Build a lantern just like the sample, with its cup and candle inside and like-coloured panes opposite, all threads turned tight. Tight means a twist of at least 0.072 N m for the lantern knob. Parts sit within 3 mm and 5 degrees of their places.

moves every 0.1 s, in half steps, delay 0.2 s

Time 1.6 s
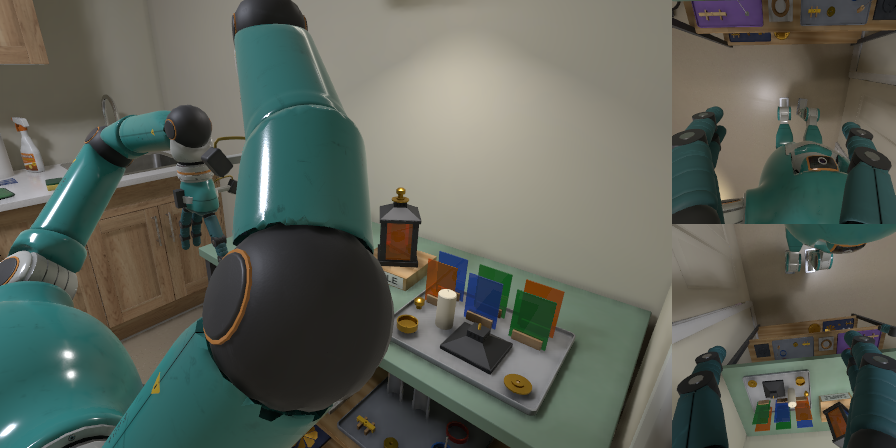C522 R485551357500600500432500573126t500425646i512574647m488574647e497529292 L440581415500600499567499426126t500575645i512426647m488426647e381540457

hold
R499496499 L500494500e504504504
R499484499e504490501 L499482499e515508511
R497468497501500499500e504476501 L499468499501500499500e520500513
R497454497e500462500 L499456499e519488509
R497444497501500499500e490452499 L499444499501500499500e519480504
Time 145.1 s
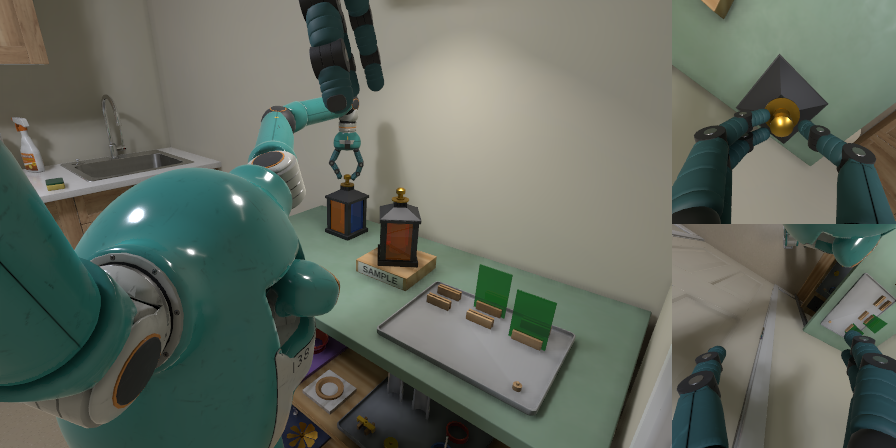C522 R504503328524597497516499599126t500425646i512574647m488574647e457490279 L511586572500600500401500487031t500524646i512477647m488477647e463536516

L499500502500458500500
L500500500
hold
hold
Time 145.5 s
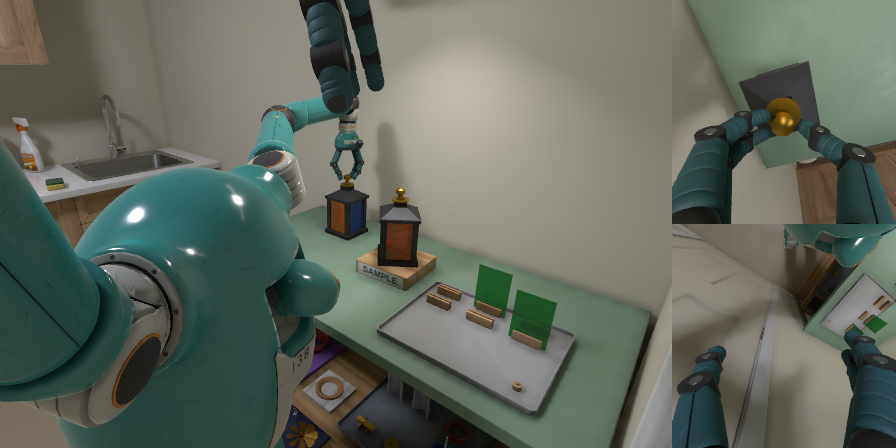C522 R504503328524597497516499599126t500425646i512574647m488574647e457490279 L511586572500600499412500453031t500524646i512477647m488477647e463536516

L501500498503498500500t500496500i500505500m500504500
L501500498503496500500t500495500i500506500m500505500
Lt500495500i500506500m500505500
L500500500500504500500t500495500i500506500m500505500
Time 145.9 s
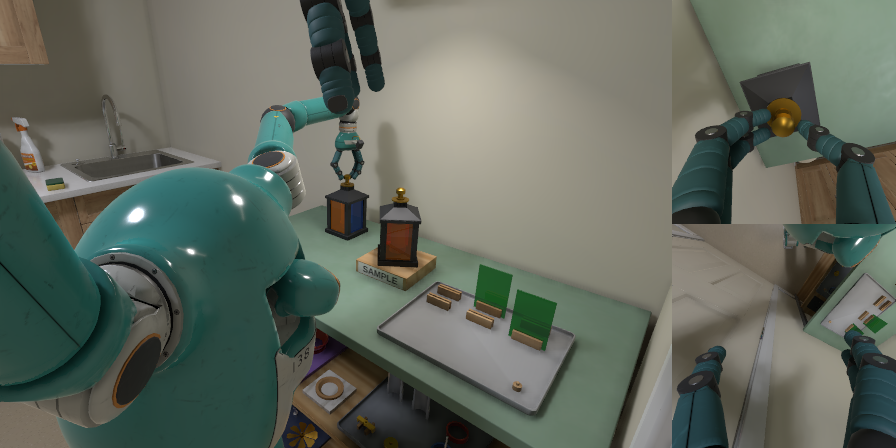C522 R504502328524597497516499599126t500425646i512574647m488574647e457490279 L511586572500600501412500452025t500521646i512480647m488479647e462536516

L500500500500528500500t500498500i500506500m500505500
L500500500498558499500t500500499i500501499m500505500
L499500502497586500500t500497499i500503499m500501500e503506500
L499500502499606502500t500493498i500505498m500503499
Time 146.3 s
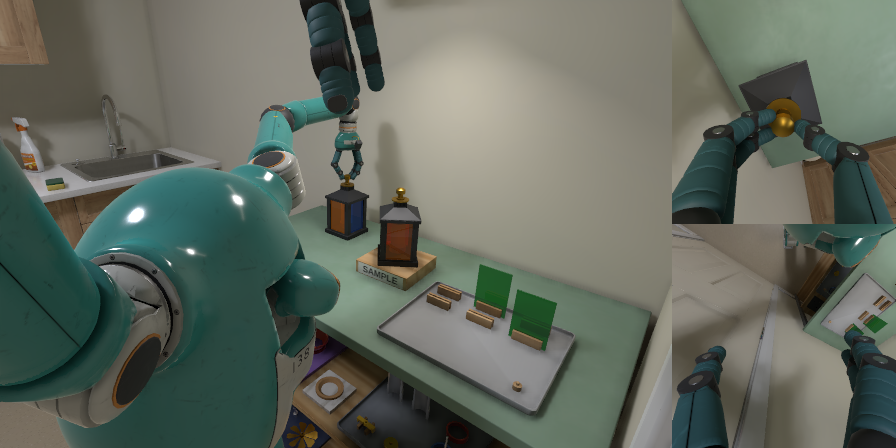C522 R504502328524597497516499599126t500425646i512574647m488574647e457490279 L511586572501600501404501472020t500520646i512483648m488484647e462536516

L502500501500614500500t500489497i500508498m500504498e502508501
L502500501498616499500i500508497m500506497
L502500501499616502500
L502500501500616500500e503504502
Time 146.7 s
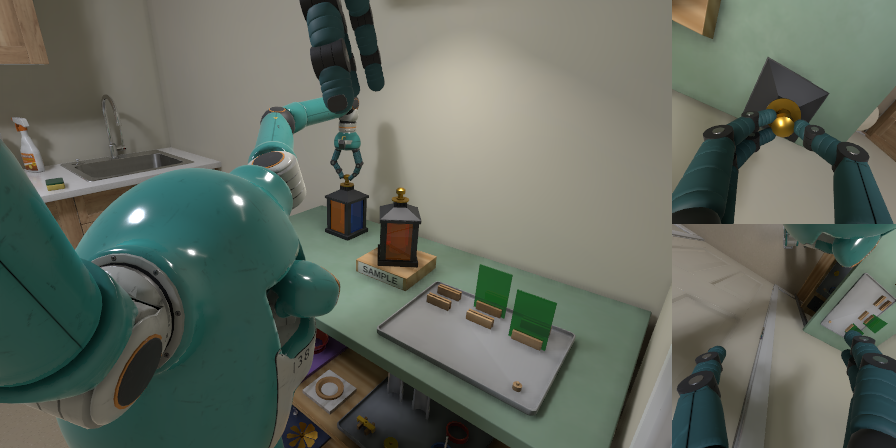C522 R504503328524597497516499599126t500425646i512574647m488574647e457491279 L511586572501600500414501552018t500518646i512484647m488484647e462537516

L502500501498614499500
L502500501500614500500
L503500500500616500500e503504502
L503500500499616502500
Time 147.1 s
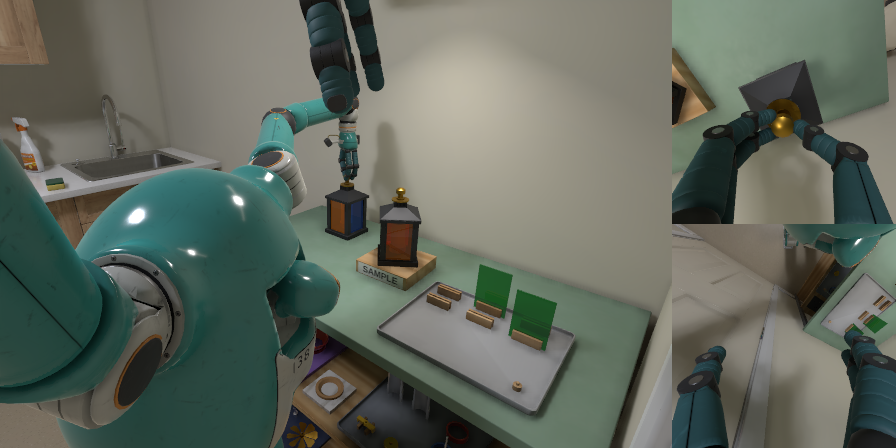C522 R504502328524597497516499599126t500425646i512574647m488574647e457491279 L511586572501600500484500599018t500518646i512483647m488484646e463537516

L503500500499616502500
L501500498500616500500e500502503
L501500498498616499500
L500500500497616500500e502506501
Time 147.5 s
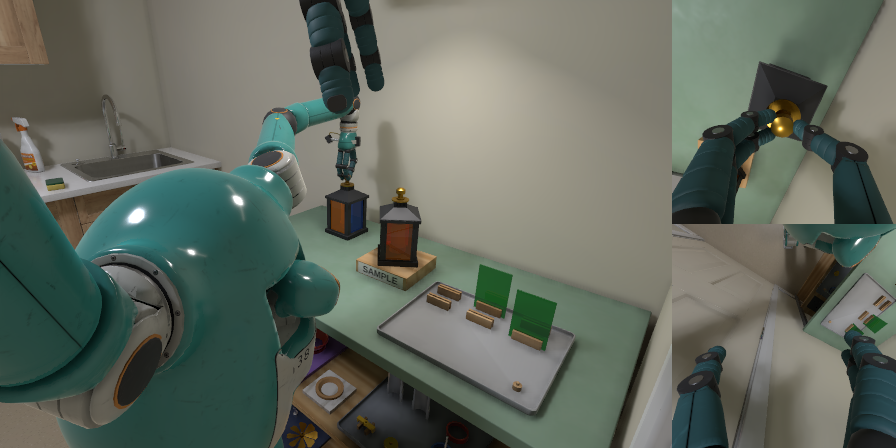C522 R505503328524597497516499599126t500425646i512574647m488574647e457490279 L512586572500600500565500576018t500518646i512483647m488483646e463538516

L500500500499616502500
L501500498500616500500
L501500498500614500500e498504499
L500500500497614500500
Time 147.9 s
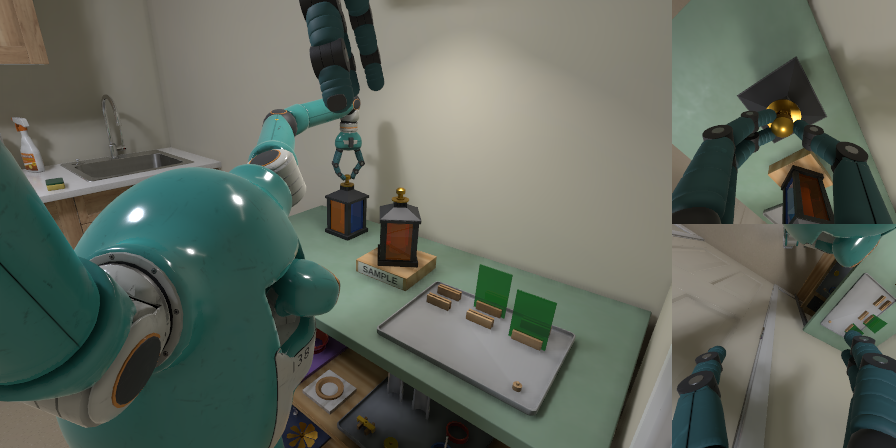C522 R505503328524597497516499599126t500425646i512574647m488574647e457490279 L512586572500600500600500499017t500518645i512483647m488483646e463538516

L500500500497616500500
L498500499500616500500e493506502
L498500499500616500500
L500500500498616499500
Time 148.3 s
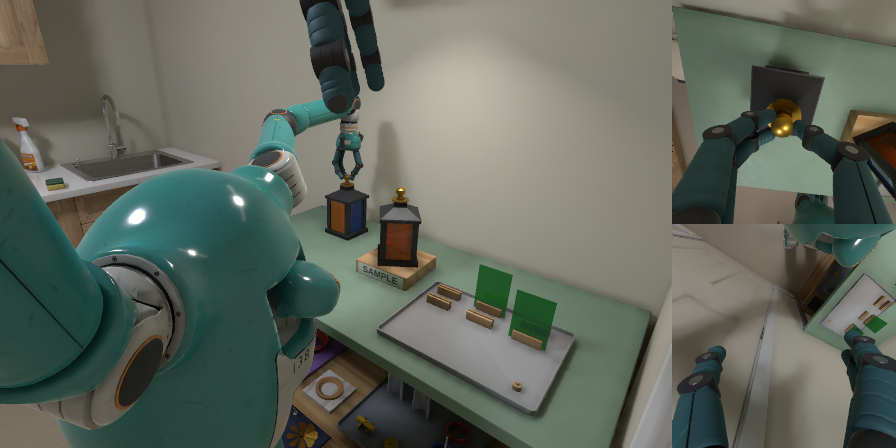C522 R504502328524597497516499599126t500425646i512574647m488574647e457490279 L512586572499600500564500423017t500518645i512483647m488483646e463539516

L500500500499616502500e500504500
L500500500499612502500
L500500500498596499500
L500500500500574500500
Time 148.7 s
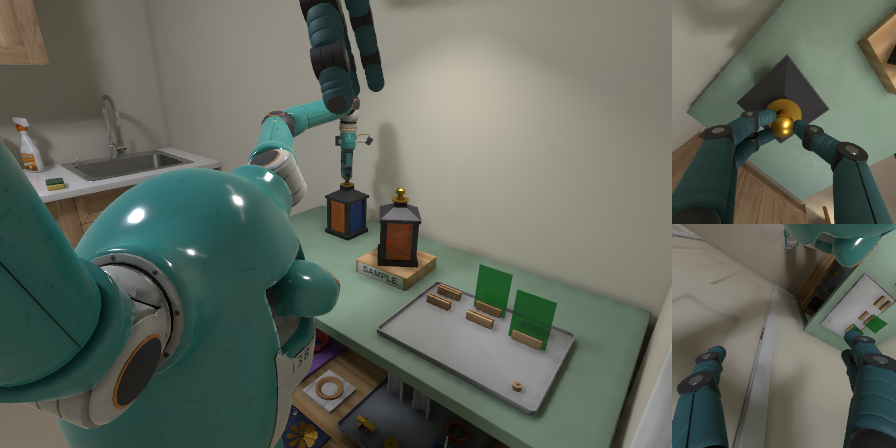C522 R505503328524597497516499599126t500425646i512574647m488574647e457490279 L511586572499600500483500401017t500518646i512483647m488483646e462540516

L500500500500542500500
L500500500500514500500
hold
hold
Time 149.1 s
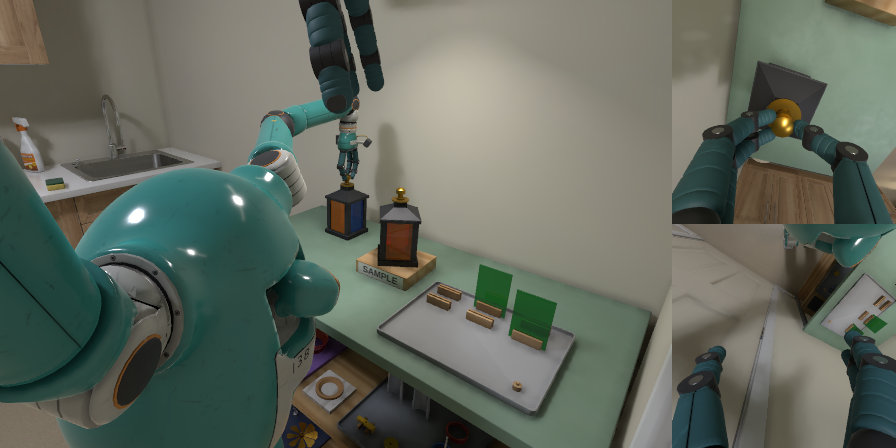C522 R504502328524597497516499599126t500425646i512574647m488574647e457490279 L511586572500600501450501413017t500518646i512483647m488483646e462539516

L502500501500502500500t500496499i500504499m500503499
Lt500500499i500501500m500501500
L500500500500502500500t500501500i500498500m500498500
L500498500500496500500t500502500i500497500m500497500
L500500500500472500500t500503500i500496500m500496500e503506502
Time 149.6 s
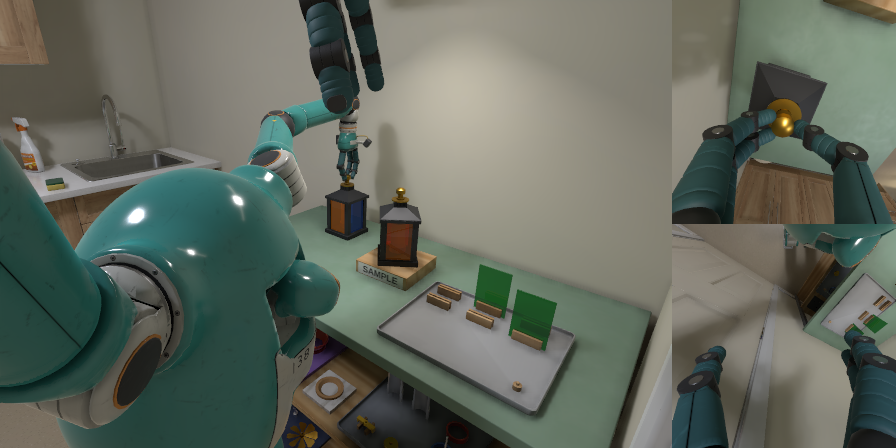C522 R504502328524597497516499599126t500425646i512574647m488574647e457490279 L511586572500600501449501414019t500519646i512483647m488483646e462539516

L501500498500442500500t500505500i500494500m500495500
L501500498500414500500
L500500500500396500500t500502500i500497500e502500501
L502500501500388500500
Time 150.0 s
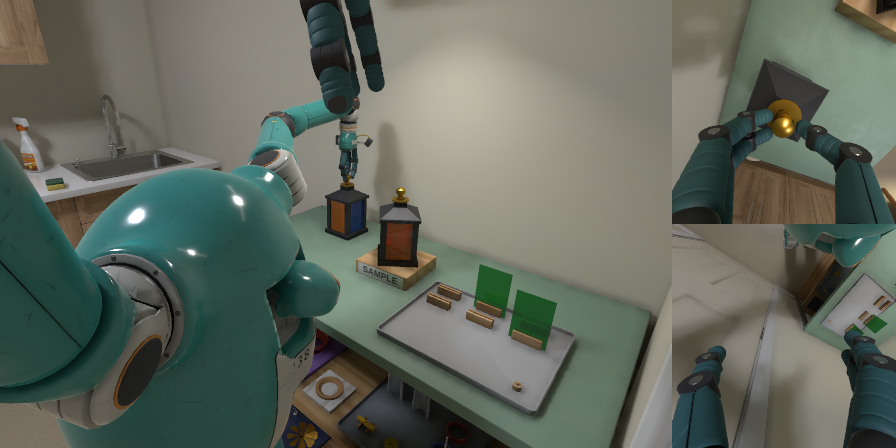C522 R505503328524597497516499599126t500425646i512574647m488574647e457491279 L512586572500600500477500403028t500523646i512478647m488478646e462539516

L502500501501384498500
L502502501503384500500e500500500
L502500501500384500500
L502500501500384500500
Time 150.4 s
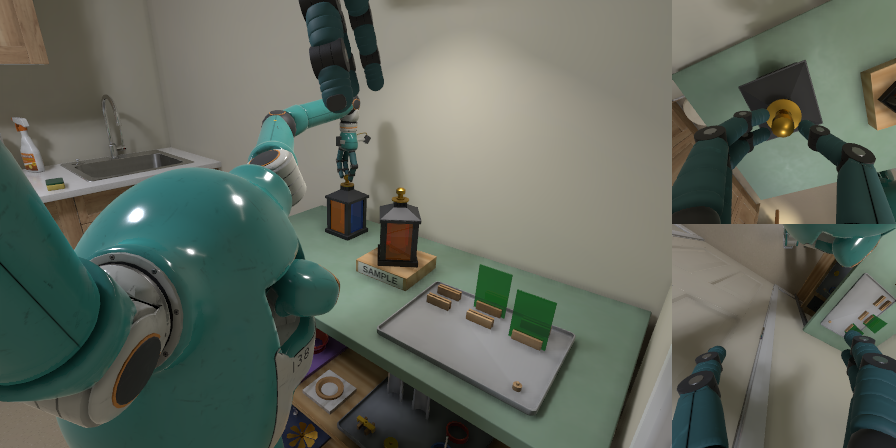C522 R505503328524597497516499599126t500425646i512574647m488574647e457490279 L512586572500600500558500418031t500525646i512476647m488477647e463539516

L499500502503384500500e497500500
L499500502503386500500
L499500502501386498500i500500499
L500500500500384500500e502500501
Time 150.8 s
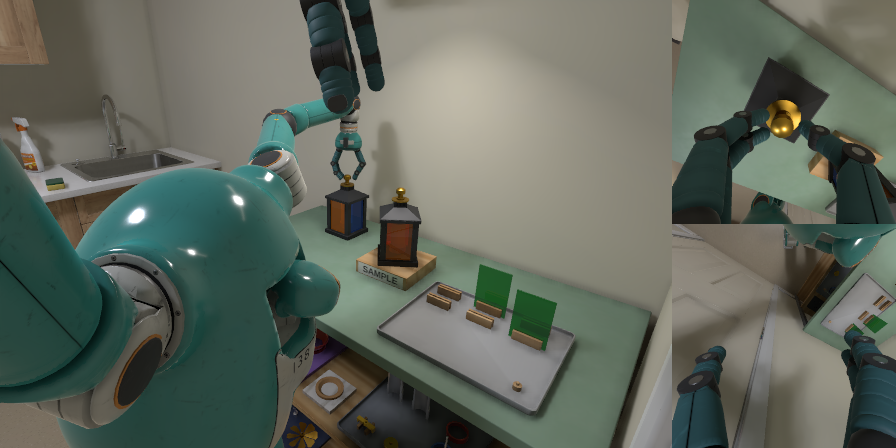C522 R504503328524597497516499599126t500425646i512574647m488574647e457490279 L512586572500600500600500492031t500525646i512476647m488477647e463539516

L500500500500384500500
L499500502500386500500
L499500502502386501500e501500498
L500500500502384501500
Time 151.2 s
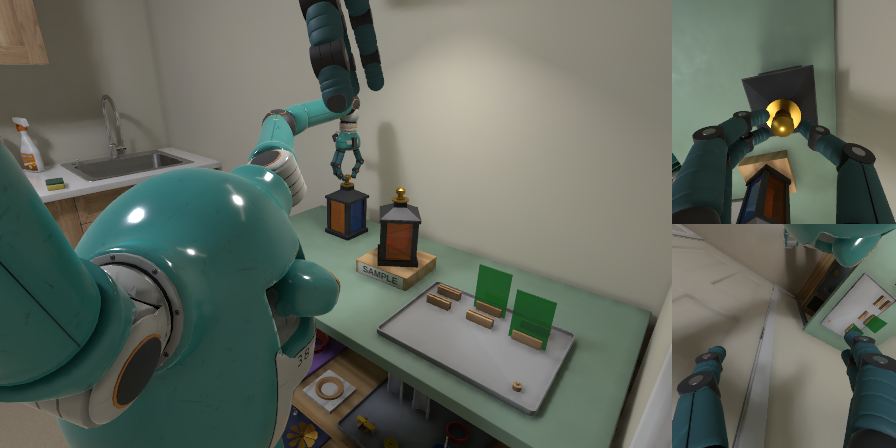C522 R504502328524597497516499599126t500425646i512574647m488574647e457490279 L512586572500600500571500570031t500525646i512476646m488477647e463538516

L498500499500384500500
L497500500501384498500e497498500
L499500502503384500500
L498500499502384501500
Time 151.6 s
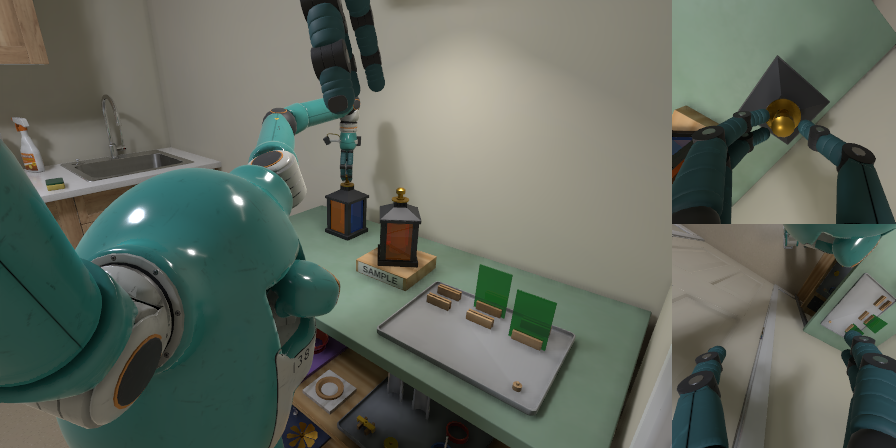C522 R505502328524597497516499599126t500425646i512574647m488574647e457490279 L512586572500600500492500600031t500525646i512476646m488477647e463537516

L500500497500384500500e500500500
L500500500501386498500
L500500500501386498500
L498500499500384500500e500498500
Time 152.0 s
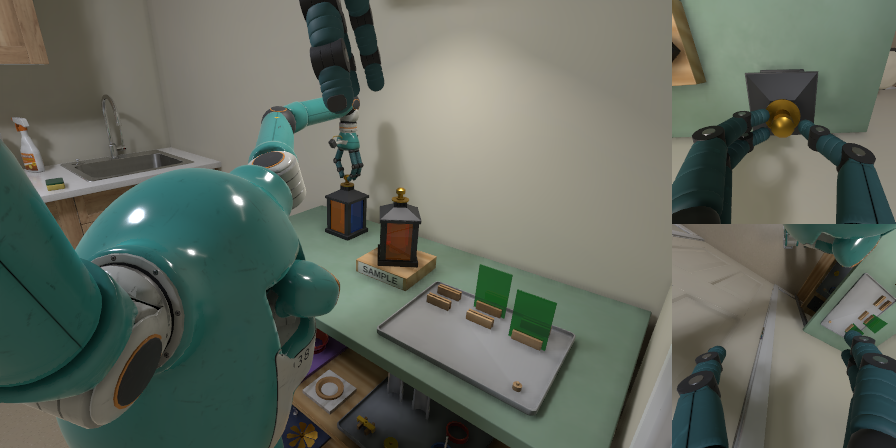C522 R505503328524597497516499599126t500425646i512574647m488574647e457491279 L511586572500600500419500558031t500525646i512476646m488477647e463537516

L500500497500388500500
L500500500502404501500
L500500500502426501500e500500500
L500500500500458500500
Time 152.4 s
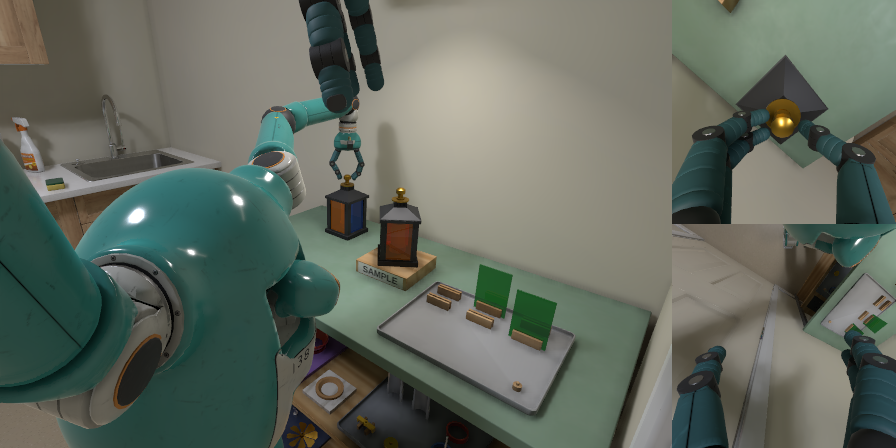C522 R504502328524597497516499599126t500425646i512574647m488574647e457490279 L511586572500600500402500478031t500525646i512476646m488477647e463536516

hold
hold
L501500498501498498500t500495500i500503500m500504500
Lt500494500i500504500m500505500
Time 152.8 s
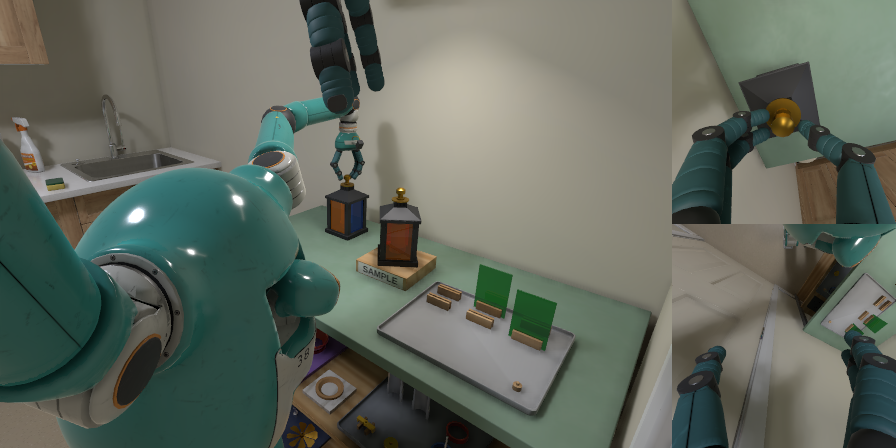C522 R504503328524597497516499599126t500425646i512574647m488574647e457490279 L511586572500600500411499454031t500525646i512476646m488477647e463536516

L500500500500498500500t500494500i500504500
L500500500500504500500t500494500i500504500m500505500
L500500500500528500500t500500499i500504500m500505500
L500500500500558500500t500500499i500504500m500505500
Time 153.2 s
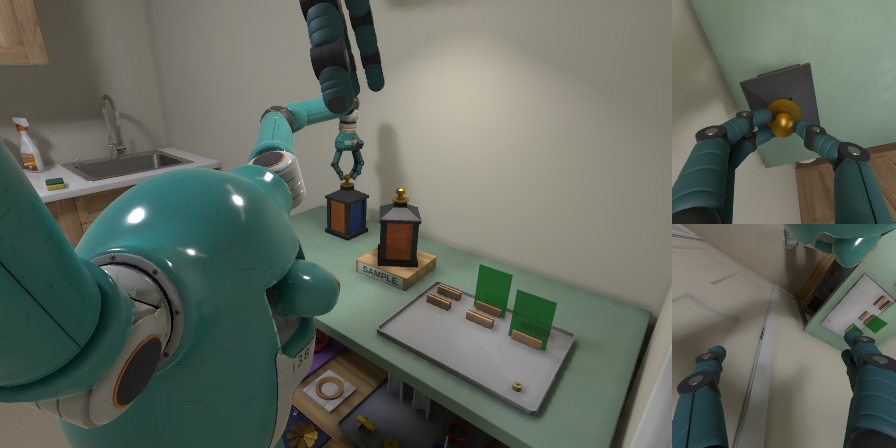C522 R504502328524597497516499599126t500425646i512574647m488574647e457490279 L511586572500600500412500452022t500519646i512480646m488481647e462536516

L500500503498586499500i500504500m500500499
L499500502497606500500i500504501m500499500e503508502
L499500502499614502500i500501500m500502500
L502500501500614500500t500495499i500503499m500506499
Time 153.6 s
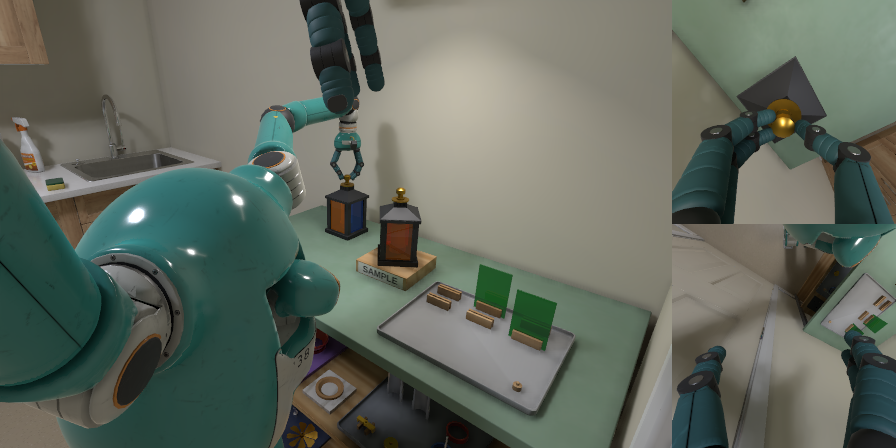C522 R505502328524597497516499599126t500425646i512574647m488574647e457490279 L511586572501600500400501501020t500520646i512483647m488483647e463537516

L502502501500616500500t500492497i500505497m500509497e503504500
L502500501500616500500t500491497i500506497
L500500503499616502500t500491497i500506498
L502500501497616500500t500491497i500506498m500507498e504502501
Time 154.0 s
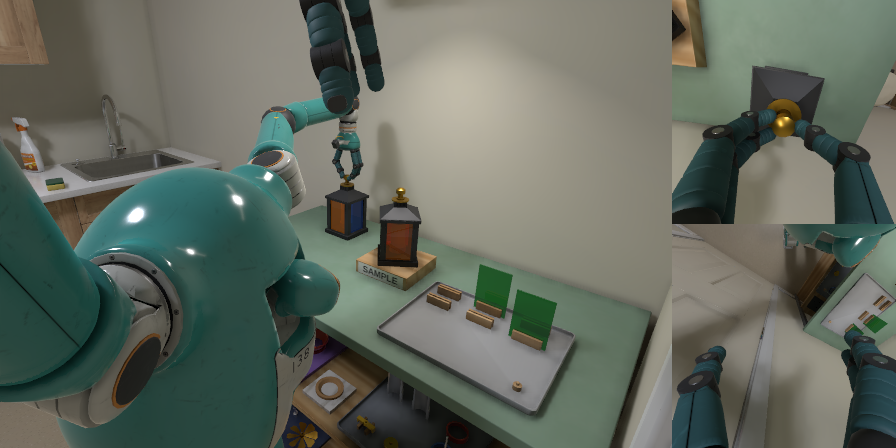C522 R505503328524597497516499599126t500425646i512574647m488574647e457491279 L511586572500600500436500577018t500519645i512484646m488485647e463537516

L502500501498614499500
L503500500500616500500e499506502
L503500500500616500500
L503500500497614500500
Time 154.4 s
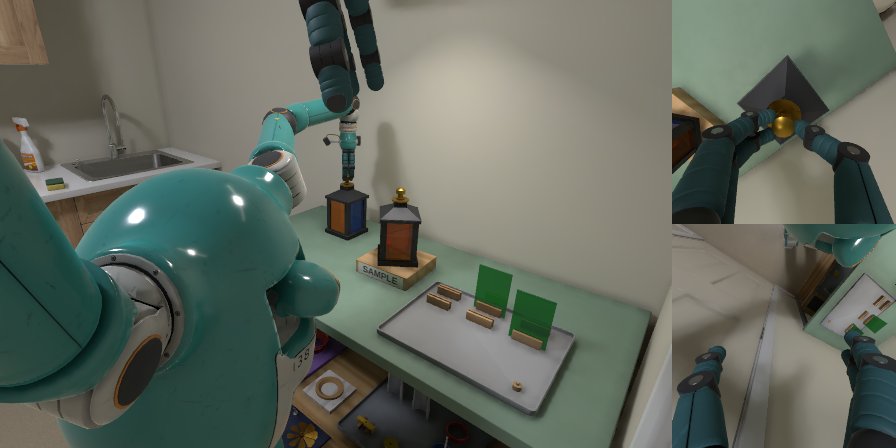C522 R504502328524597497516499599126t500425646i512574647m488574647e457490279 L512586572500600500517500599018t500519645i512484646m488484647e463538516

L501500498499616502500e502504501
L501500498500616500500
L500500500498616499500
L500500500498616499500e499504502
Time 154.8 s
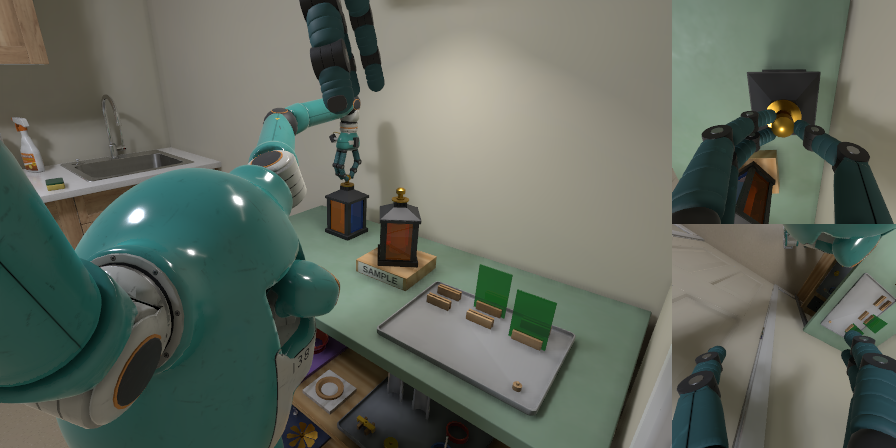C522 R505503328524597497516499599126t500425646i512574647m488574647e457490279 L512587572499600500586501550018t500519645i512484646m488484647e463538516

L501500498500614500500
L501500498500616500500
L500500500500616500500e499506502
L500500500499616502500
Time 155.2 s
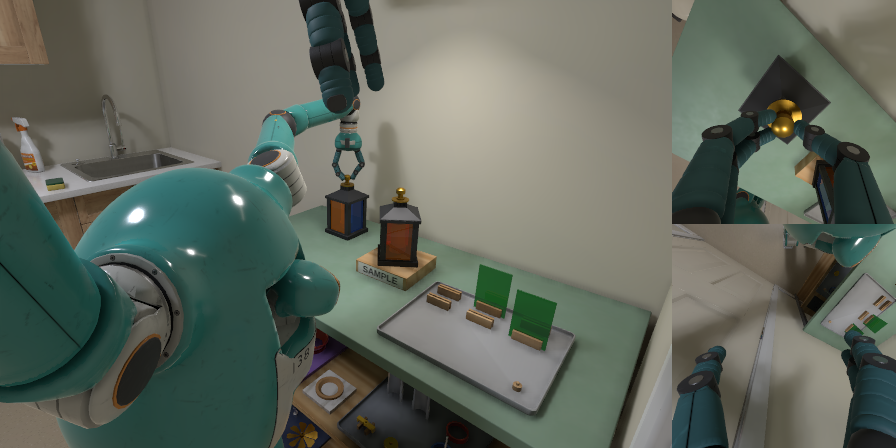C522 R504502328524597497516499599126t500425646i512574647m488574647e457490279 L512587572500600500594500467018t500519645i512484646m488484647e463538516

L500500500499616502500
L500500500498616499500e497504500
L500500500498616499500
L500500500499612502500
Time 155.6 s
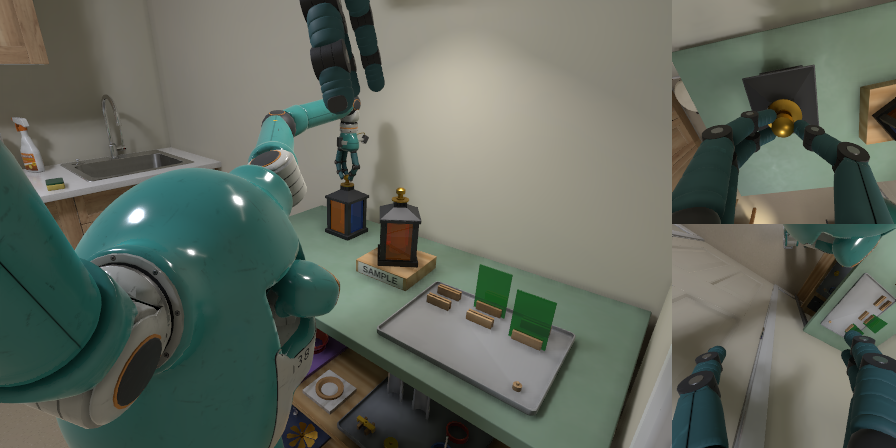C522 R504502328524597497516499599126t500425646i512574647m488574647e457490279 L512587572500600501535501406018t500519645i512484646m488484647e462539516

L500500500499596502500e500504500
L500500500498574499500
L500500500498542499500
hold
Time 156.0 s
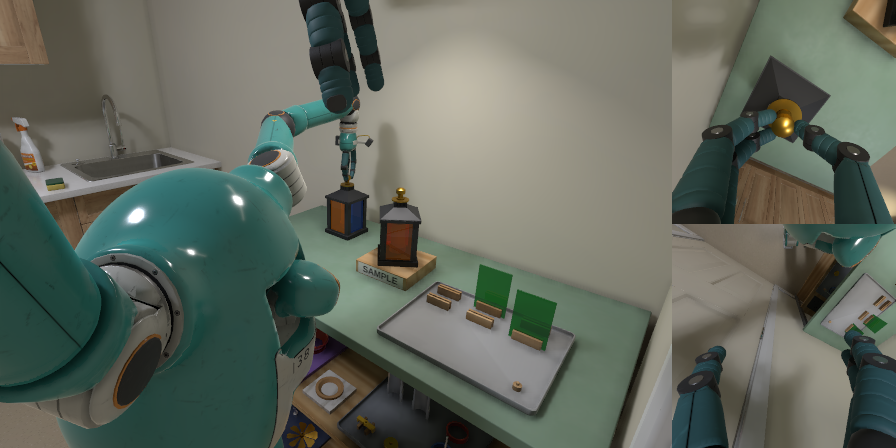C522 R504502328524597497516499599126t500425646i512574647m488574647e457490279 L511587572500600500460500408018t500519645i512484646m488484647e462540516

hold
hold
L500500500500502500500t500494498i500505498m500506498
L500500500500504500500t500498499i500502499m500502499
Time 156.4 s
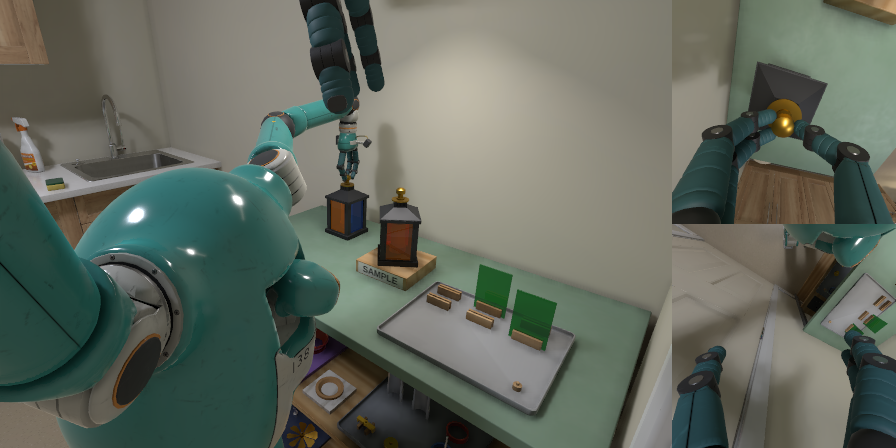C522 R505503328524597497516499599126t500425646i512574647m488574647e457490279 L511587572500600500450500414018t500519645i512484646m488484647e462540516

Lt500501500i500499500m500499500
L500498500500496500500t500502500i500498500m500498500
L501498498500474500500t500503500i500497500m500497500
L501500498500446500500t500504500i500496500m500496500
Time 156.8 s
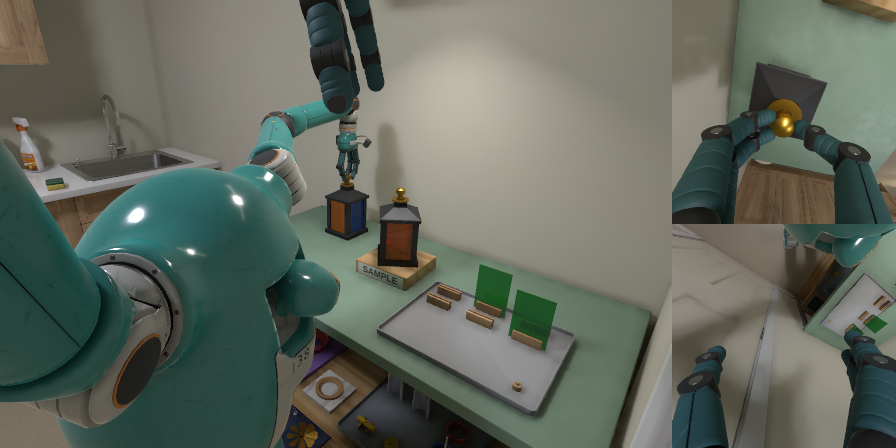C522 R504502328524597497516499599126t500425646i512574647m488574647e457490279 L511587572500600500448500414020t500520645i512483646m488483647e462540516

L500502500502418501500i500495500m500494500e502502501
L502500501502400501500
L502500501500394500500m500497500
L500500500501392498500e502500501
